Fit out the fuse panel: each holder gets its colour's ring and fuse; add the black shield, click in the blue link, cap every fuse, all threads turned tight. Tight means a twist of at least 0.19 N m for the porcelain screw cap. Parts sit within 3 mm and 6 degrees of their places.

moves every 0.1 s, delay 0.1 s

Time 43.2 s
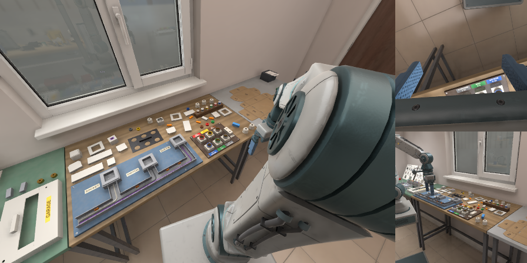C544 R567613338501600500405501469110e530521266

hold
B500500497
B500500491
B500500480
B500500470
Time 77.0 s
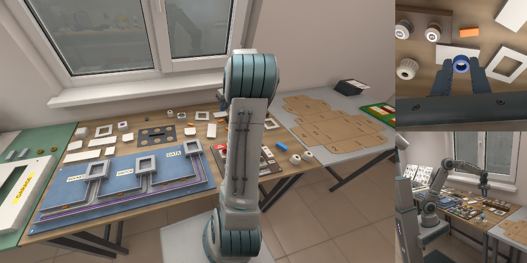C544 R538618411492598517412501453023e528533319

R500499446499473500500
R499499445499474500500
R499500445499476501500
R500500446499478501500
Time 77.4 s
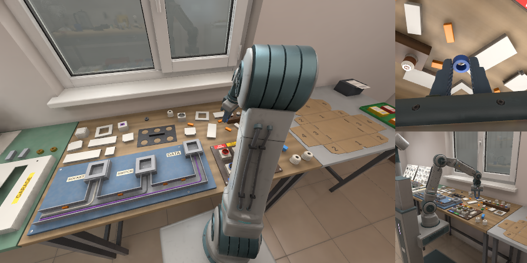C544 R538618387486598512438501422023e530525301

R500500447500486500500
R500500447500494500500
R500499447
R501500447
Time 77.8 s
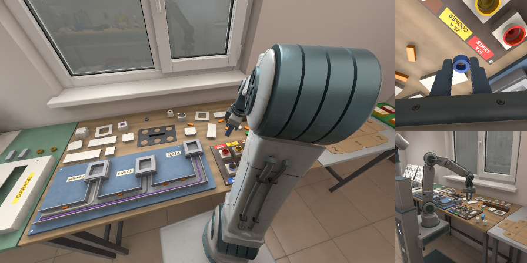C544 R537618364484598509456501410023e529521282

R501500447499500500500
R500501448
R500503453
R500506460
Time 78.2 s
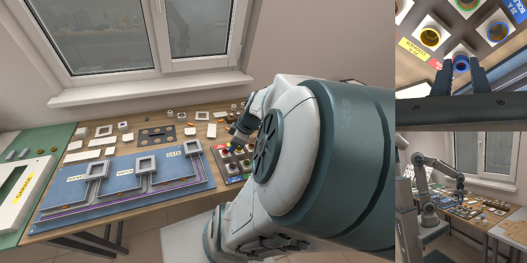C544 R537618341483598509457501410023e525521261

R500510474
R500512486
R501508495
hold
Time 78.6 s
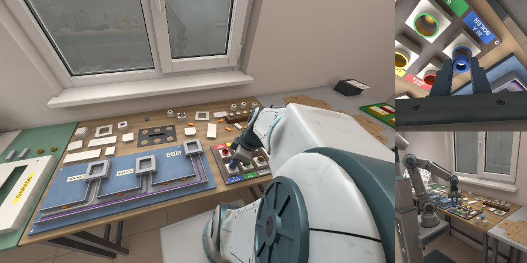C544 R537622328483598508457500410023e523523250

R500500500
hold
hold
R500502501
R501504501
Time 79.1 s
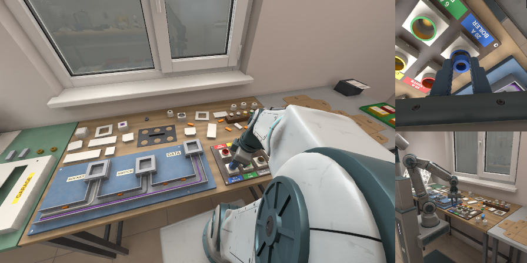C544 R537623328484598508457500410023e523523250

R501506500
R500507500
R500505500
hold
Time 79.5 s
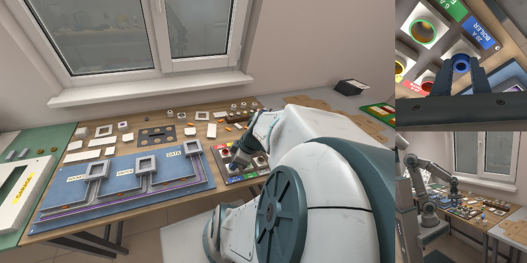C544 R537625328483598508457500410023e524523252

hold
hold
R500500500500500500510
hold
hold
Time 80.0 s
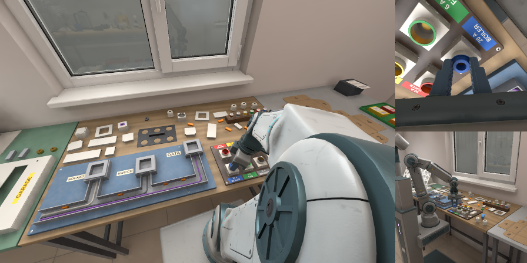C544 R538626328483598508457500410031e524523252

hold
R500498501
R502492505500503500500
R506486511500507500500
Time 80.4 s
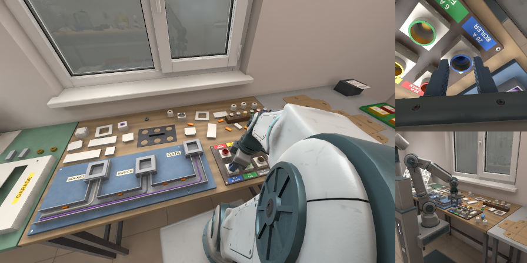C544 R538626328483598508457500410033e524523252

R513487524499513498500
R520491536498519497500
R525496544497524496500
R527498546497526496500
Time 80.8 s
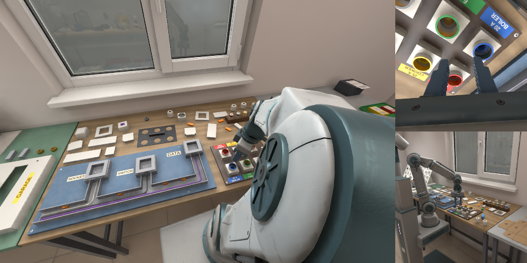C544 R543620338487599509441500420033e524522259

R527500548496528496500
R527500548496529496500
R527500547495528497500
R526501546495527498500
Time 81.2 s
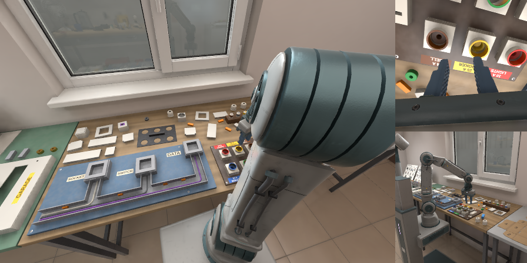C544 R555620358497600506413500451033e529521281

R526504545496525498500
R523508541497522498500
R516513530498515499500
R510516518500507500500
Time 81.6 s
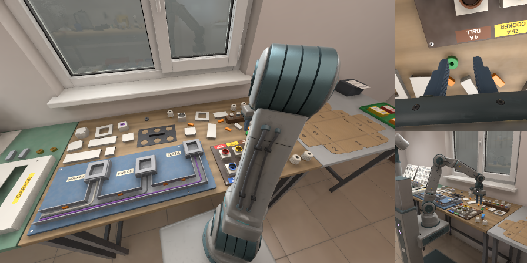C544 R566621378500600500401500486033e536526304

R504510508501502500500
R501503502
hold
hold
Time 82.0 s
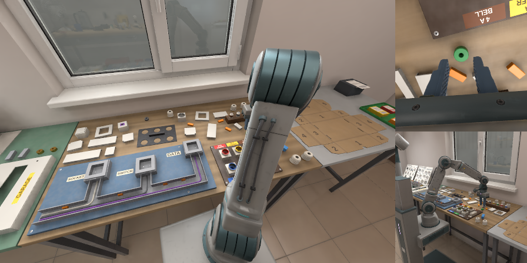C544 R569626383500600500400500493033e537529310

R500508500
R500515500
R500518499
R500515499
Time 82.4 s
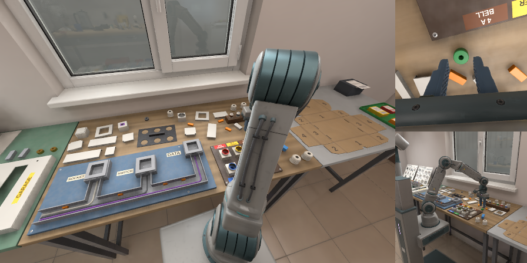C544 R569629383501600500400501492033e538529311

R500511500
R500508500
R500505500
hold
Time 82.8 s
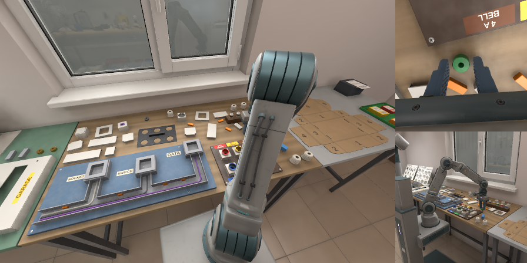C544 R569634383500600500400500492033e538531313

hold
R500499500500500500467
hold
hold
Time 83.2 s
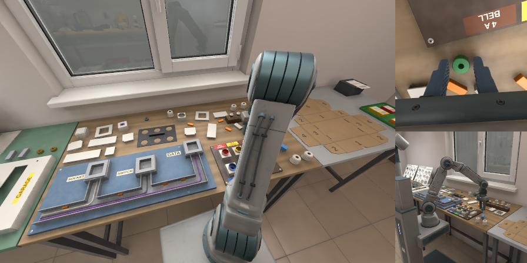C544 R569635383500600500400500492027e539531314

hold
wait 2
R500490499
R500478497
R497468488
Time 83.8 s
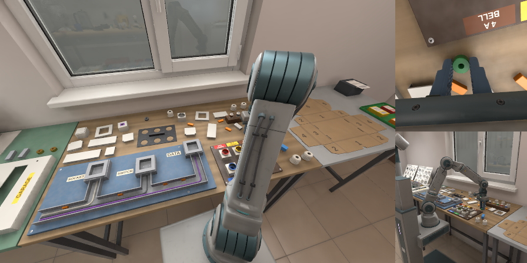C544 R569633382500600500400500492023e538530313

R493465478
R488472464
R486483454
R484492449
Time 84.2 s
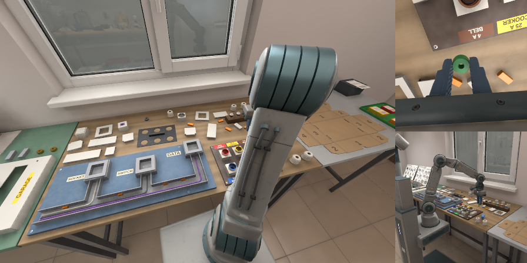C544 R566620373501600500400501492023e534525299

R484497448
R484500448
R484502448
R485504452
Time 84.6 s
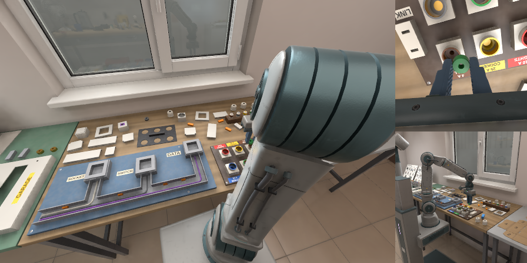C544 R559618351501600501400501492023e529521277

R488506459
R492510473
R495512485
R498508495
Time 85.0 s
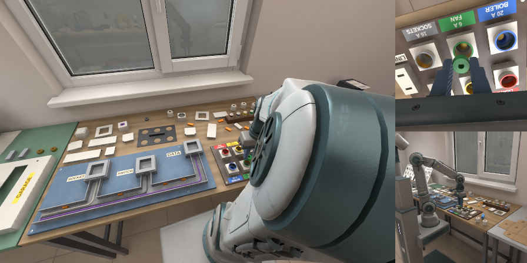C544 R553621334501600500400501492023e525521261

hold
R500500500
hold
R500500500
R500502500
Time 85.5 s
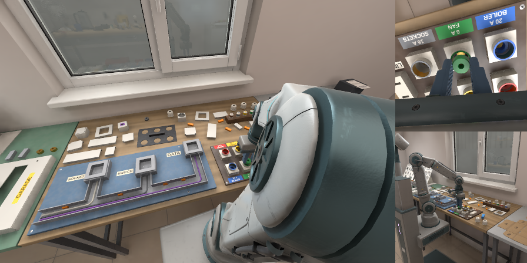C544 R553623332501600500400501492023e524521261

R500505500
R500507500
R500508500
R500506500
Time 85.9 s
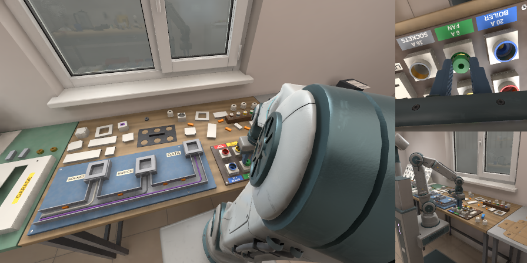C544 R553625332501600500400501492023e525521262

hold
hold
R500500500500500500510
hold
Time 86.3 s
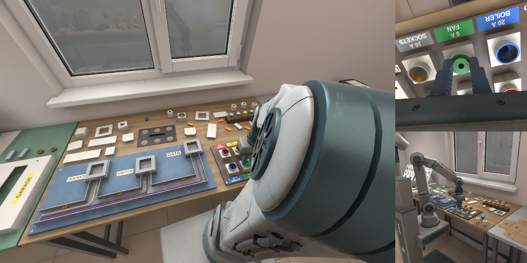C544 R553626332501600500400501492023e525521263

hold
hold
R500499501
R496492503
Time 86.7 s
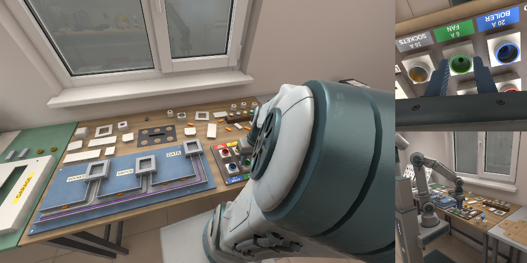C544 R553626332501600500400501492033e525521263

R490485506500499500500
R478485514501498500500
R466490522502498500500
R458495527503498500500
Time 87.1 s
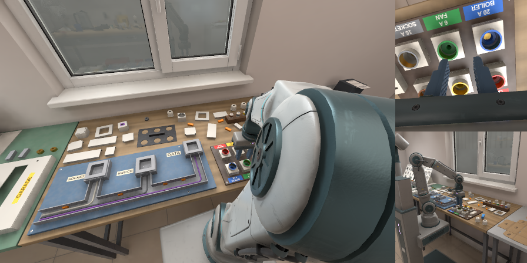C544 R546621337501600501400501491033e524521261

R455497528504498501500
R454499529504498501500
R454500529504497501500
R454500529504497501500
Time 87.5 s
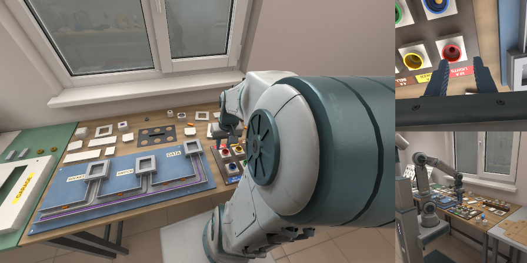C544 R526620349501600506401501487033e525521266

R454500530504497501500
R454500530505497501500
R454500530505497501500
R454500529505497502500
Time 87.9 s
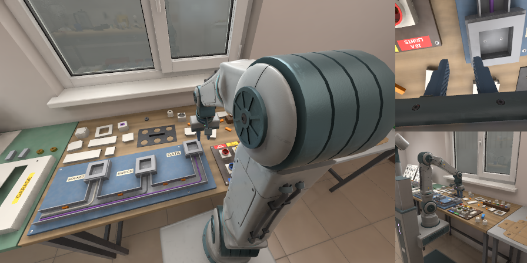C544 R506620362499599513401502483033e524521277

R454500529505496502500
R454500529505496501500
R454500529504497501500
R454500529504497501500
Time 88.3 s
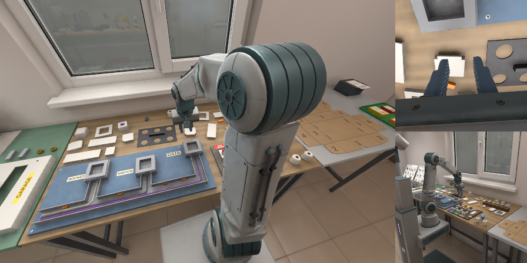C544 R486620375497598519403501478033e522522291

R454500529505497502500e490510534
R454500529505497502500
R455500529504497501500
R453500529504497501500
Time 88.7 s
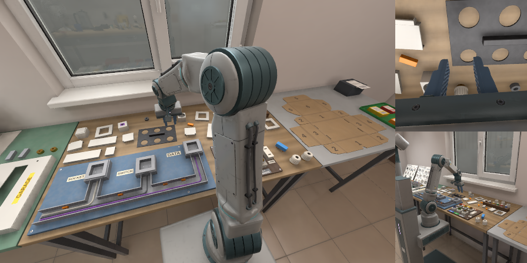C544 R466620388494597525404501474033e517527306

R453500529504497502500
R454500529504497502500
R455500528504497501500
R456503528504498501500
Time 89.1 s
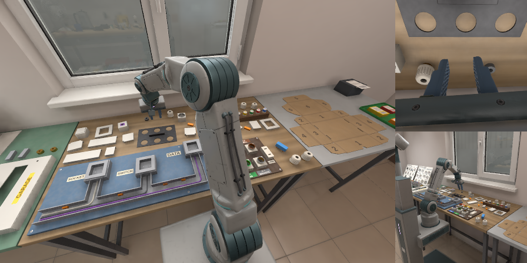C544 R446620400491595529405501470033e507535319

R459506526504498501500
R470512519
R482514510501499501500
R493509505
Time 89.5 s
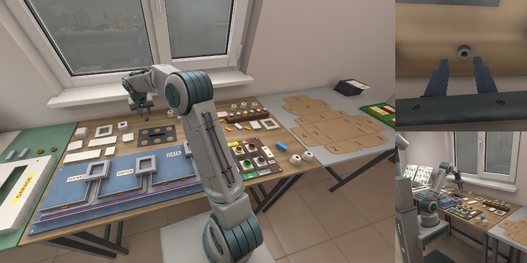C544 R431623410490594533405501468033e496545329

hold
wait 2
R500500500
hold
R500505501
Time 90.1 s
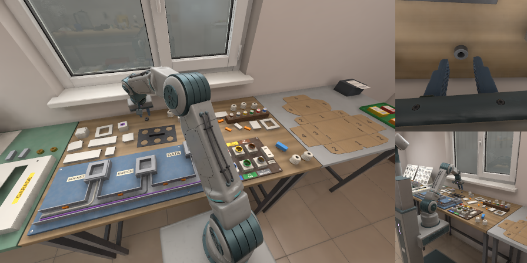C544 R429625411489594533406501467033e495547331

R499512504
R498517506
R498518506
R498514505
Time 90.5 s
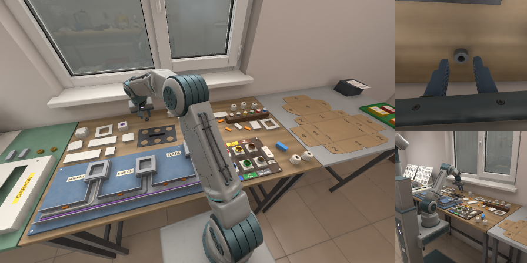C544 R429629412489594533406501467033e493549332

R499510503
R499506502
hold
hold
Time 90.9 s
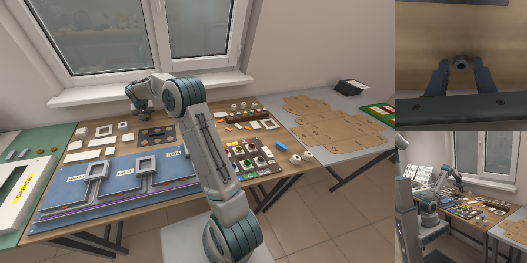C544 R428634414489594533406501467033e492552334

R500500499500500500467
hold
hold
hold
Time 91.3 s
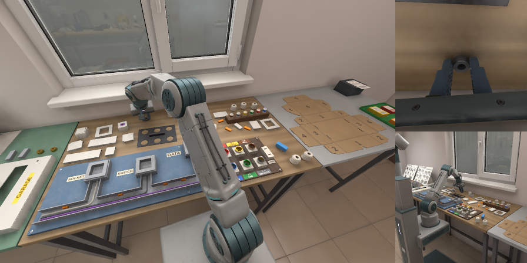C544 R428634414489594533406501467023e492552334

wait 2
R501489500
R503478499
R511468494
R521465489
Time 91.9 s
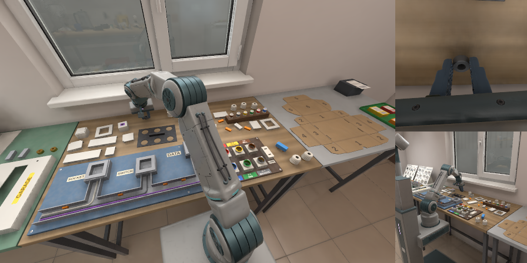C544 R429630414489594533406501467023e493550333

R534471482
R543482477
R547492475
R548498474
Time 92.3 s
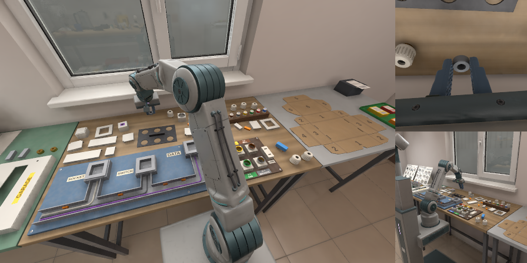C544 R442618406489594533406501467023e503538323

R548500473
R548500473
R548500474
R548500474
